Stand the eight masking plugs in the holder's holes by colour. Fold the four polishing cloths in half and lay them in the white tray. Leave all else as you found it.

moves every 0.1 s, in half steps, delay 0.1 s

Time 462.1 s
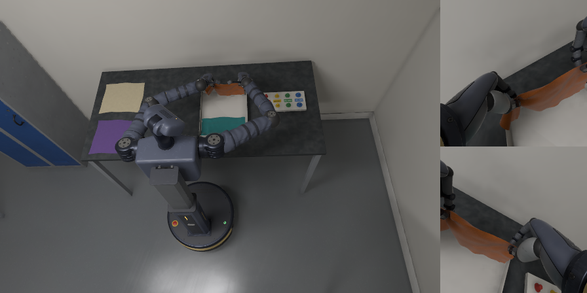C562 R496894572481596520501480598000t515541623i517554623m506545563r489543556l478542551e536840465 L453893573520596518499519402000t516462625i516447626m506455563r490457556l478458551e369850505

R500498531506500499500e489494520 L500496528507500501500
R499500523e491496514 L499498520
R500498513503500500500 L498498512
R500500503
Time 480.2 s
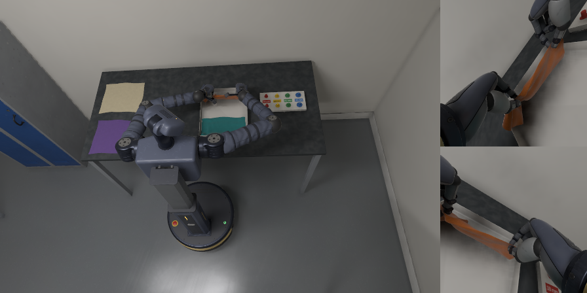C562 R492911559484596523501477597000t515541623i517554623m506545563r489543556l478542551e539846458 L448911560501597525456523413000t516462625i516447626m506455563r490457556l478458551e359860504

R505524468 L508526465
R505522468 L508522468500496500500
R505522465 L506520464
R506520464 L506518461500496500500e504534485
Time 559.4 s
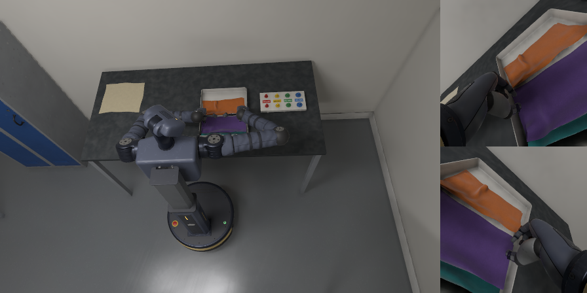C562 R495919521500600500501500600010t515529624i516565625m507543574r490540566l478539560e545841440 L436920521500600500499500400008t515470624i515437625m507457574r490460566l479461560e355874498

R500504510
L499502502
hold
hold
hold
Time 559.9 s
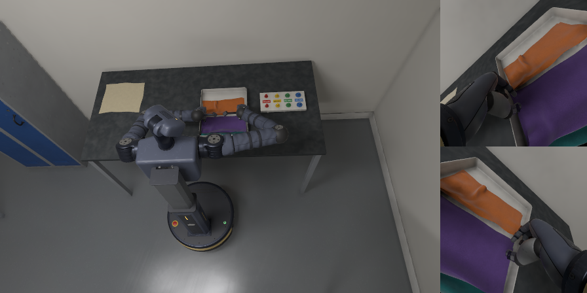C562 R495920523500600500501500600010t515529624i516565625m507543574r490540566l478539560e544841442 L436921523500600500499500400008t515470624i515437625m507457574r490460566l479461560e354875498

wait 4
L497506503497500500500t500502500i500497500
L495512506494500501500t500508500i500492500
L492518509492500501500
L493520512490500500500
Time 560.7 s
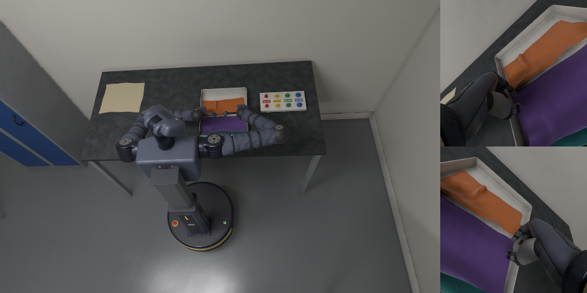C562 R495920523500600500501500600010t515529624i516565625m507543574r490540566l478539560e544841441 L435923524500600497499497400014t515474624i516432625m507457574r490460566l479461560e354875498

L494518511490500500500
L495516506493500499500
L497512503
L499510502
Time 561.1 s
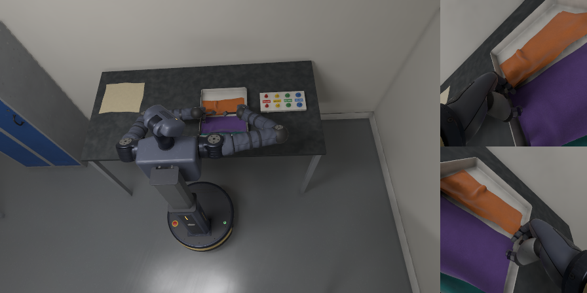C562 R495920523500600500501500600010t515529624i516565625m507543574r490540566l478539560e544841441 L434927525500600491499491400019t515477624i515429625m507457574r490460566l479461560e353876497

L500508500
L500508500
L500506500
L500504500
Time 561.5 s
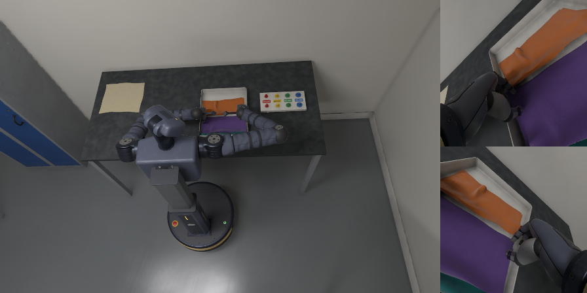C562 R495920523500600500501500600010t515529624i516565625m507543574r490540566l478539560e544841441 L434929526500600491499491400019t515477624i515429625m507457574r490460566l479461560e353877497

L500502500
hold
Li499500500
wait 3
L498502499i500499500
hold
hold
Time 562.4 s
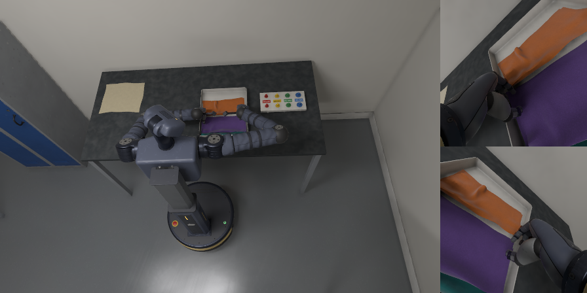C562 R495920523500600500501500600010t515529624i516565625m507543574r490540566l478539560e544841441 L434929525500600491499491400019t515477624i515429625m507457574r490460566l479461560e353877496

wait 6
L497502500497500500500
L497504500494500501500
hold
L500504500
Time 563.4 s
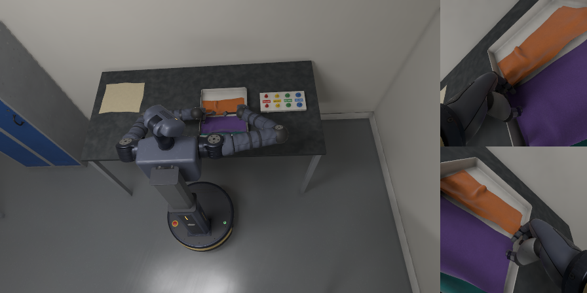C562 R495920523500600500501500600010t515529624i516565625m507543574r490540566l478539560e544841441 L434929526500599489499489401019t515477624i515429625m507457574r490460566l479461560e353877496

R500500500
hold
Li500499501
Lt501493500
Lt500492501
Lt500491501
Lt501490500
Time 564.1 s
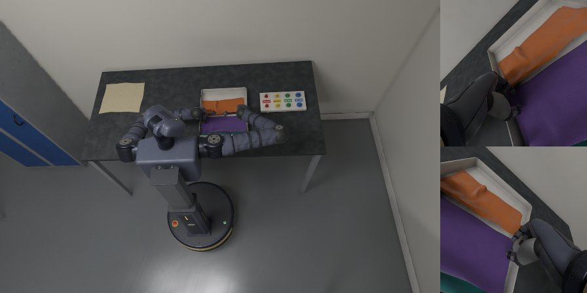C562 R495920523500600500501500600010t515529624i516565625m507543574r490540566l478539560e544841441 L434929526500599489499489401012t515470625i515430626m507457574r490460566l479461560e353877497

Lt501490499
Lt501493499
hold
hold
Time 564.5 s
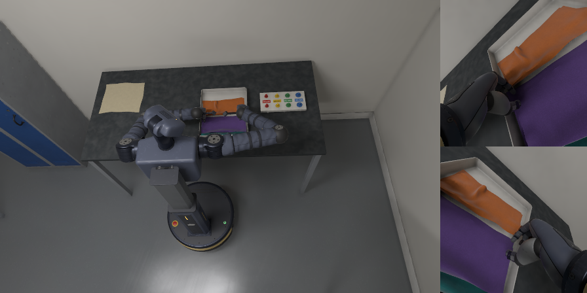C562 R495920523500600500501500600010t515529624i516565625m507543574r490540566l478539560e544841441 L434929526500599489499489401003t516461624i515430626m507457574r490460566l479461560e353877497

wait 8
Lt502488496
hold
hold
hold
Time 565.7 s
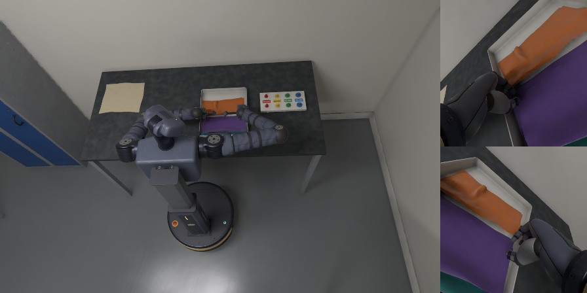C562 R495920523500600500501500600010t515529624i516565625m507543574r490540566l478539560e544841441 L434929526500599489499489401000t518451621i515430626m507457574r490460566l479461560e353877497

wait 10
L498502499
R500498500 L498500499
R500492500 L500494500
R499486502 L500486500500500500500
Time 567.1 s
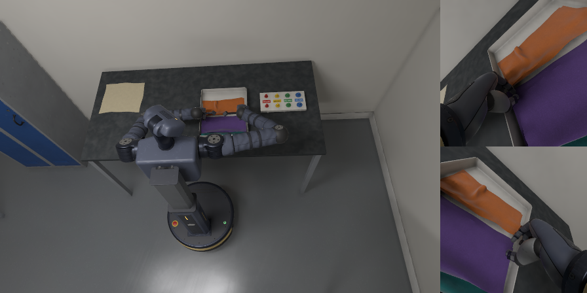C562 R495919523500600500501500600010t515529624i516565625m507543574r490540566l478539560e544841441 L434928525500599489499489401000t519449620i515429626m507457574r490460566l479461560e353877497

R499484502 L500480500503500500500
R499482502 L500474500504500501500e498484509
R498476506 L499466502506500499500
R495470509 L497458503508500499500
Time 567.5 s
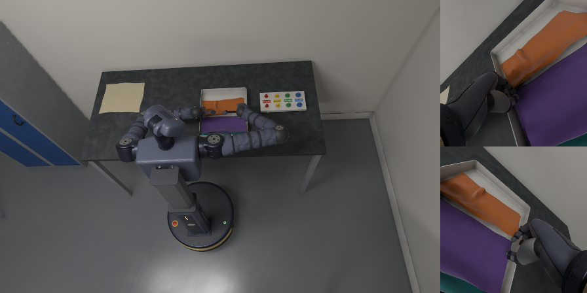C562 R495916523500600500501500600010t515529624i516565625m507543574r490540566l478539560e545840440 L434924526500600491499491400000t519449620i515429626m507457574r490460566l479461560e352874498

R491464514e500490510 L495450506510500500500
R489458517e500490510 L492444506508500499500
R489456517e499490514 L492444509507500501500
R487458515 L491446511506500499500
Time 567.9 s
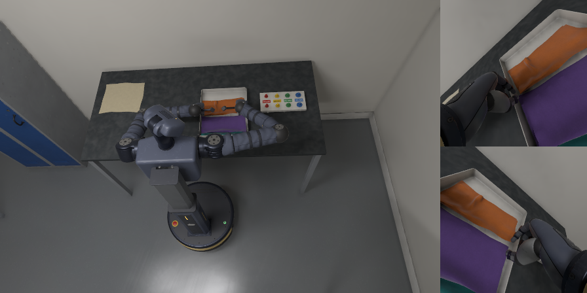C562 R493907526500600500501500600010t515529624i516565625m507543574r490540566l478539560e544838442 L433913527500600498499498400000t519449620i515429626m507457574r490460566l479461560e351869501

R489458517 L491444511503500500500
R487458515 L489444514
R483456517 L489444517e494466513
R483458514 L488444518
